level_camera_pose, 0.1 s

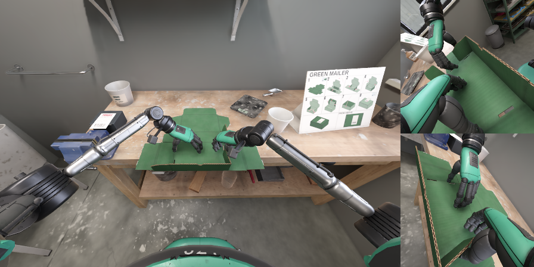R 93 469 345, -1 100 2, -68 -2 73, 41, tips 14 18 125, 21 74 125, 4 74 126, -12 75 122, -28 77 110. L -61 488 371, 2 100 1, -100 2 5, 96, tips 15 9 123, 21 -106 124, 4 -106 125, -13 -107 122, -28 -104 102. Base. Head 0 43. Camera 503, 0 71 70, 100 0 0
R523617336499600502432498573041t500500500i500500500m500500500r500500500l500500500 L485622343502600501400502505096t500500500i500500500m500500500r500500500l500500500 B500500500 E500500

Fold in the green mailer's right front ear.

R515618334497600497422500563038t501504500 L485625343498600500400498504096t499498500m499494501
